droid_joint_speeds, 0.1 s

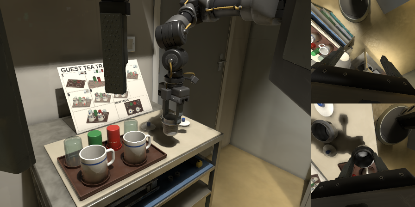R joints 93 47 -117 129 -68 -14 116, 384 -303 133, 0 0 -100, -80 60 0, 55. L joints 138 37 -116 138 -65 29 -171, 372 239 389, 0 0 -100, 0 100 0, 110. Torso joints 871. Base. Camera 286 361 442, 22 -91 -36, -97 -24 2

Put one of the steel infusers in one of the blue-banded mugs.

[0.29, -0.43, 0.20, -0.17, -0.11, 0.47, 0.30, 0.60, 0.00, -0.01, 0.00, 0.00, 0.00, 0.00, 0.00, 0.00, 0.001, 0.000, 0.000, 0.00]
